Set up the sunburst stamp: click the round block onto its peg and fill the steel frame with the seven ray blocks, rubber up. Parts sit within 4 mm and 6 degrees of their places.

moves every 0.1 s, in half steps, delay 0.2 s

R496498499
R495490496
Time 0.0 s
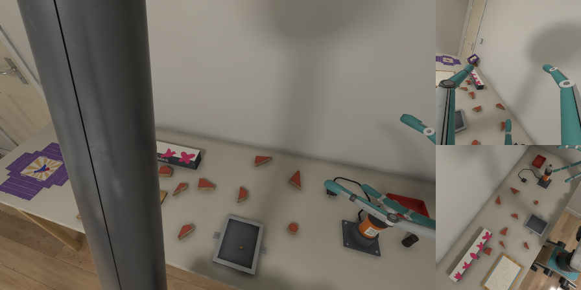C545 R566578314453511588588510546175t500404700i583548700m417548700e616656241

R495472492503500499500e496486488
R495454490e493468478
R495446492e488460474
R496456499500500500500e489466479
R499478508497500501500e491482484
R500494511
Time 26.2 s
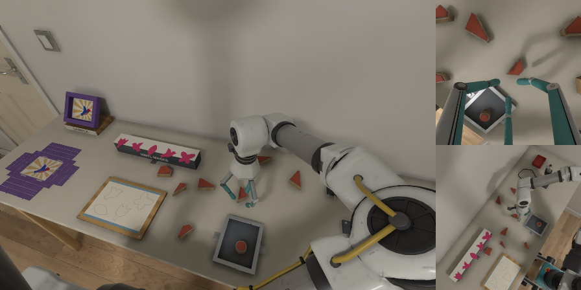C545 R516663357500600499599500486045t500471700i525514699m475515700e549562279

R502516518e507520520
R498508506
hold
hold
hold
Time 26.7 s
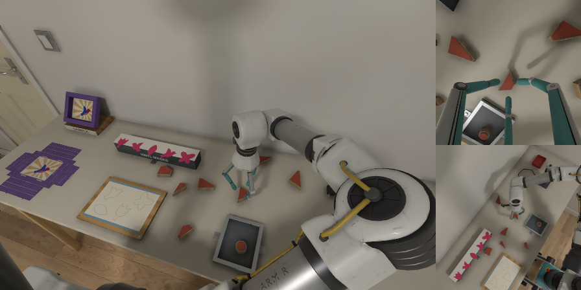C545 R517666362499600500598501479045t500471700i525514699m475515700e550565283

hold
R498500499
R498504499
R498514499
R499522497
R499526497
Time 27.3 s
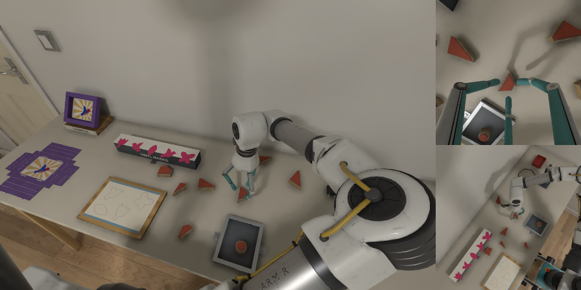C545 R517667362499600500598501479045t500471700i525514699m475515700e550565284

R499526497
R498520499
R498512499
hold
hold
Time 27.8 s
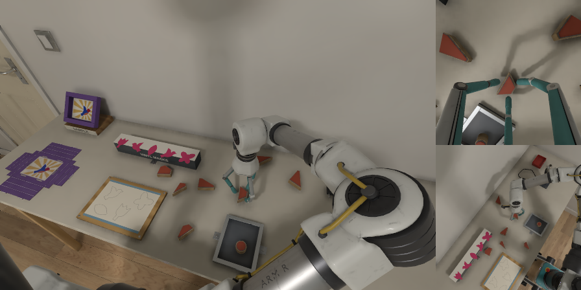C545 R517673362499600500598501479045t500471700i525514699m475515700e551567285

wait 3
Rt500505500i496498500m505497500
hold
Rt500505500i496498500m505497500
Rt500505500i496498500m505497500
Rt500505500i496498500m505497500
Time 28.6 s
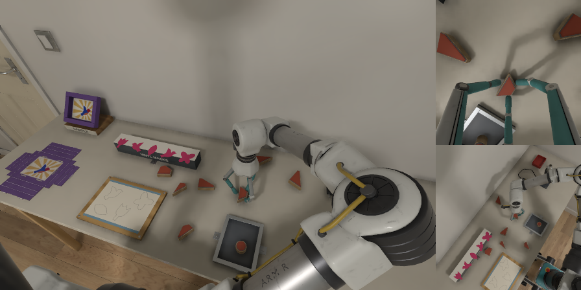C545 R517673362499600500598501479036t500476700i522513699m479512700e551567285

Rt500501500i499499500m502499500
Rt500505498i494496498m507496497
Rt500506497i492495497m509494496
Rm508495497
Rt500506499
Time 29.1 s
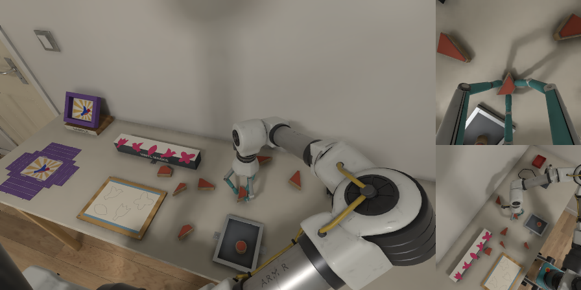C545 R517673362499600500598501479031t500478699i520511699m482511699e551567285

hold
hold
hold
R498492499
R496486499
R497468497
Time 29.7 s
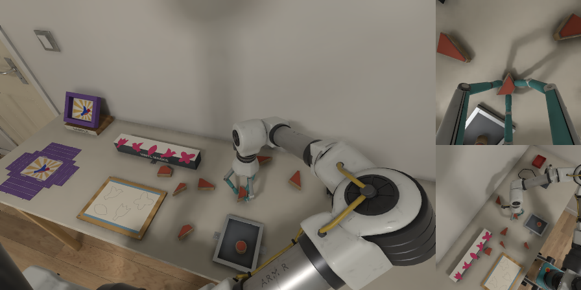C545 R517673362499600500598501479031t500478699i520511699m482511699e551567285

R495452490500494500500
R493442474500482500500
R490444453500466500500
R488454436501452498500
R486464424499444497500
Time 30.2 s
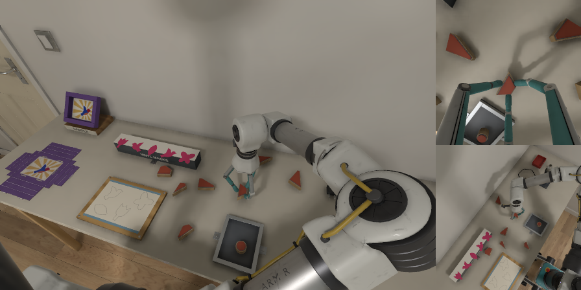C545 R517665359499600500599501487031t500478699i520511699m482511699e552565280

R486476420498438499500
R485482417498438499500
R485490417500436500500
R485492417500438500500
R485496417498436499500
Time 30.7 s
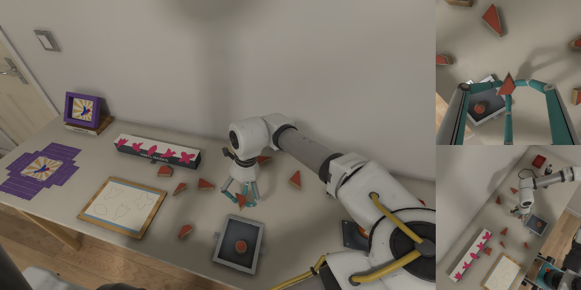C545 R515660344500600500597500525031t500478699i520511699m482511699e557569266

R484498419498438499500
R484500419498438499500
R485500417498438499500
R485502417498436499500
R485506417498438499500
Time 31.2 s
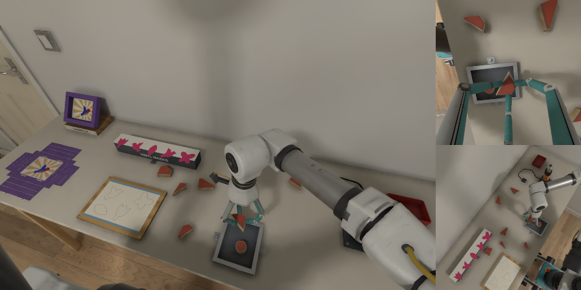C545 R512660325500600501573500569031t500478699i520511699m482511699e563578253

R486508420500438500500
R486512424497442501500
R488518442497454501500
R490522460498470499500
R493520478498484499500
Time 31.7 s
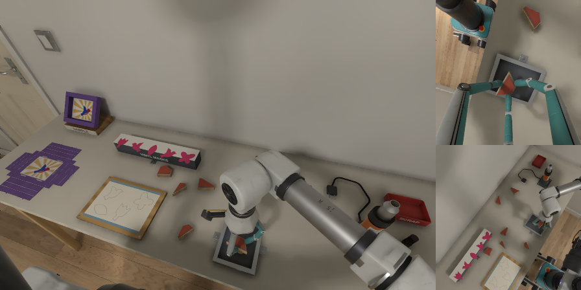C545 R510662311500600500541500591031t500478699i520511699m482511699e568592243

R495512490
R497506497t500506498i492496498m507495498
hold
hold
hold
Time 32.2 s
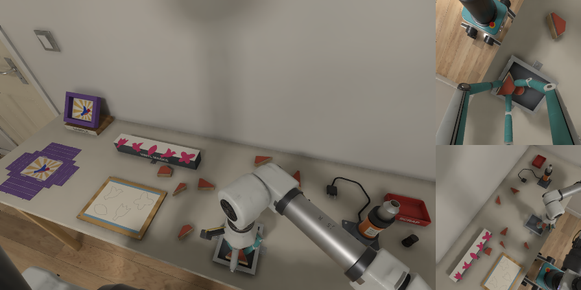C545 R509665307500600499531501595031t500479699i520511699m482511700e569595242

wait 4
R499500497
R499504497
R500508496
R499510497
R499510497
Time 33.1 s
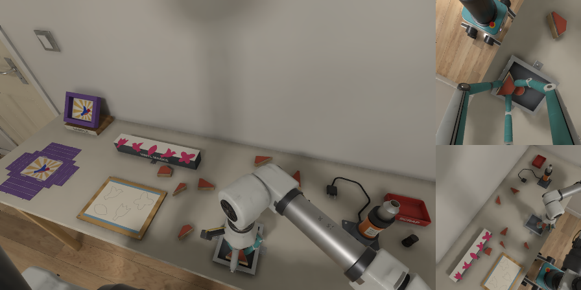C545 R509666307500600499531501595031t500479699i519512699m482511700e569595242

R498510499
R497510501
R497512501
R497512501
R497512501
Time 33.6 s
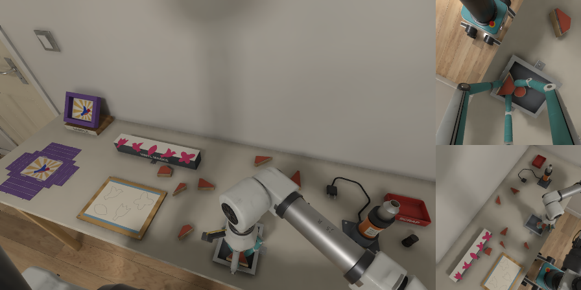C545 R509669307500600499531501595031t500479699i519512699m482511700e569597242

R496510499
R496508499
R496508499
hold
hold
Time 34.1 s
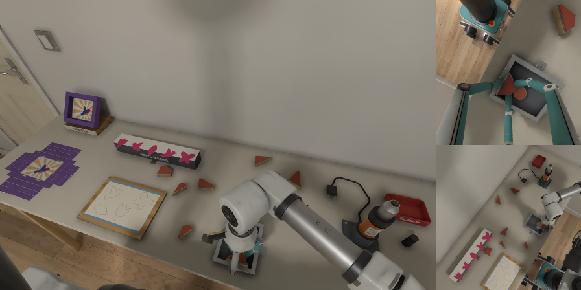C545 R509671307500600499531501595031t500479699i519512699m482511700e570597242

R498500499
hold
hold
hold
hold
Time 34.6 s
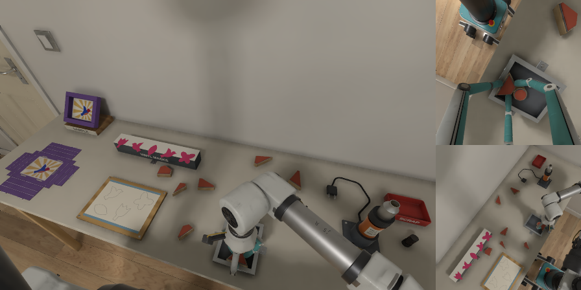C545 R509672307500600499531501595031t500479699i519512699m482511700e570597242

hold
hold
R498500499
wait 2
Rt500504499i494496498m506497498
Rt500501500i498499500m502499500
Rt500499500i501500500m499500500
Rt500499500i501501500m499501500
Rt500498500i501501500m498501500
Rt500498500i502501500m498501500
Rm498501500
Rt500499500m498501500
Rt500499500
hold
Rt500499500
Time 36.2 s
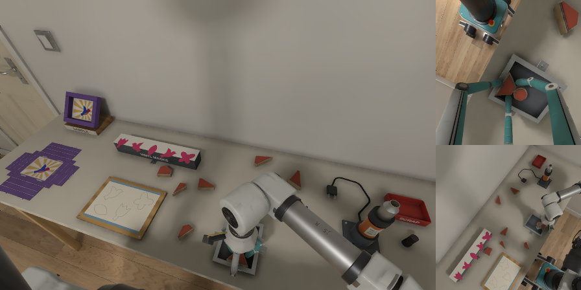C545 R510672307500600499531501595040t500474699i523513700m478513700e570598242

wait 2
R496492499t500496500i503502500m496502500
R496484500
R494468504502502501500e499502497
R491454512502506501500e497486503
R483452532500520500500e489450528
R474456552500536500500e477414549
R466466573500548500500e467398569
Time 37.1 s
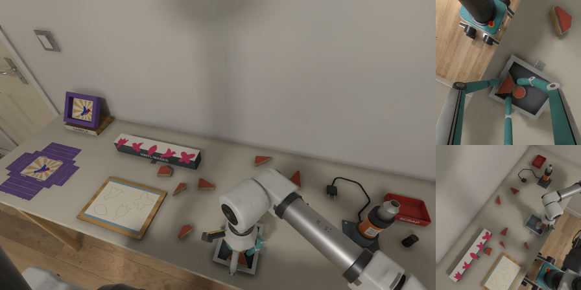C545 R509667308499600500533500594048t500470699i526515700m474515700e569594244

R460474581501556498500
R459482585501558498500
R458488587502558501500
R457490589502558501500
R458492587502560501500
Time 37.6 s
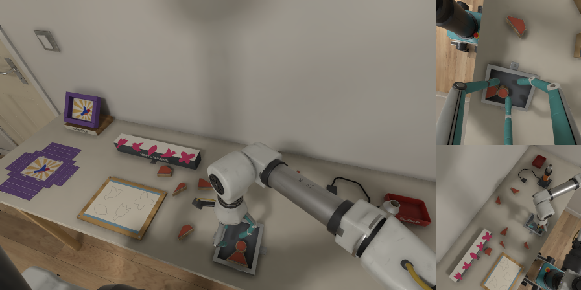C545 R502662323501600499564500577048t500470699i526515700m474515700e559571261

R458496587502560501500
R458498587502560501500
R460498587502558501500e461486584
R460498587502558501500e473508586
R460500587502558501500e483526588
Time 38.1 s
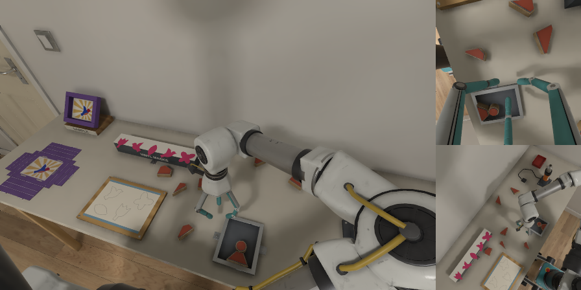C545 R494661341500600499590500543048t500470699i526515700m474515700e547559279

R459502585502560501500e483534588
R457504584503560499500e483540588
R459506585503560499500e482544587
R459510585502558501500e476544585
R461512579502554501500e486560580
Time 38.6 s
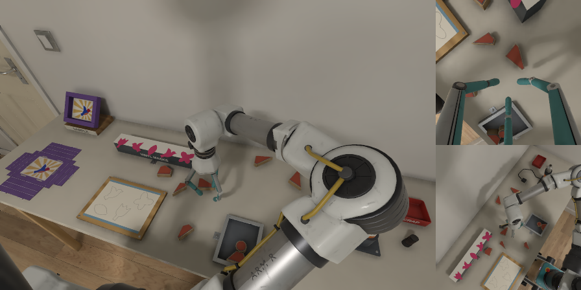C545 R486662360500600500600500502048t500470699i526515700m474515700e543565298

R470520561500544500500e497570570
R479524543500530500500e505570553
R488520521e507552533
R493512508503506499500
hold
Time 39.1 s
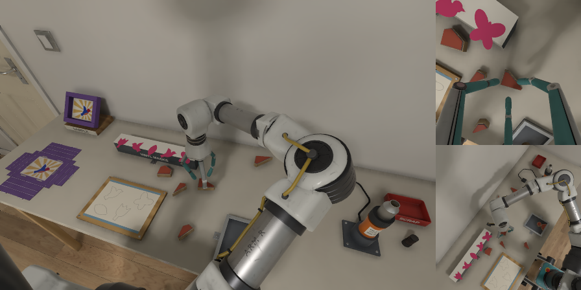C545 R480666374500600499595500470048t500470699i526515700m474515700e541577311

hold
hold
hold
hold
R498502499
R498506499
